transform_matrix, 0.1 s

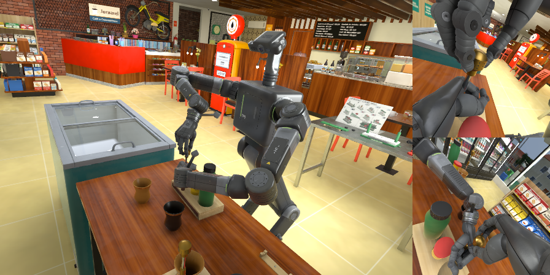R 368 9 234, 2 4 -100, 75 66 4, 20, tips 15 29 124, 25 64 126, 5 64 125, -10 42 56, -22 42 51. L 314 -14 119, -79 -35 -50, -39 92 -3, 0, tips 35 -65 102, 21 -42 63, 5 -40 64, -10 -38 59, -23 -37 56. Base. Camera 705 893 703, -40 -83 -38, -91 39 10
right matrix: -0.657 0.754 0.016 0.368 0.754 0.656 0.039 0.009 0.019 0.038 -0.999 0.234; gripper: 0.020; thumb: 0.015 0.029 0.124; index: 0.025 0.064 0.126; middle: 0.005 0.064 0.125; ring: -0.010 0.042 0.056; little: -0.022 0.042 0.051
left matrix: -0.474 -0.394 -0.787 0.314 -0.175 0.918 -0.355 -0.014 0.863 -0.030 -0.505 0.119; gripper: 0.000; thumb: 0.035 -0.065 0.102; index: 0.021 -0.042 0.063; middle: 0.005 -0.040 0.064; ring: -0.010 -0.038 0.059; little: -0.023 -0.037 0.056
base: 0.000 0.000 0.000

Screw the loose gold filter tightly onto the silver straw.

right matrix: -0.243 0.969 0.034 0.371 0.970 0.242 0.039 0.009 0.030 0.043 -0.999 0.233; gripper: 0.005; thumb: 0.018 0.054 0.115; index: 0.022 0.051 0.122; middle: 0.005 0.051 0.120
left matrix: -0.515 -0.388 -0.764 0.314 -0.180 0.921 -0.346 -0.012 0.838 -0.041 -0.544 0.107; thumb: 0.035 -0.065 0.101; ring: -0.011 -0.039 0.058; little: -0.027 -0.040 0.049
